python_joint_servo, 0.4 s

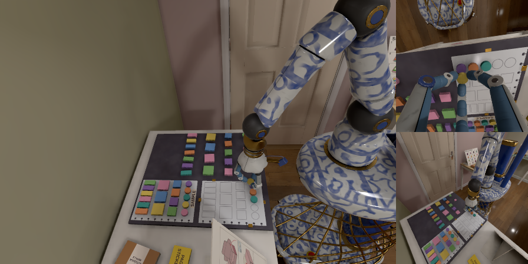R joints -13 20 3 127 -3 32 -33, 403 99 48, 1 -1 -100, 61 79 0, 20, tips 0 -17 146, 17 9 147, -15 9 146. Torso joints 519. Base. Camera 473 565 715, 14 -72 -68, -99 -9 -11
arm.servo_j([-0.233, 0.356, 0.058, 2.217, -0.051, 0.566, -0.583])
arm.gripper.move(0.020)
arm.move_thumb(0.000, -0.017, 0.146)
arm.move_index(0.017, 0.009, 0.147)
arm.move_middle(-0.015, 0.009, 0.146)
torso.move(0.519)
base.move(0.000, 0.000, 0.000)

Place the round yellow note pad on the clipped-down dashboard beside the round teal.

arm.servo_j([-0.447, 0.403, 0.012, 2.155, -0.013, 0.579, -0.150])
arm.gripper.move(0.005)
arm.move_index(0.014, 0.008, 0.146)
arm.move_middle(-0.014, 0.008, 0.146)
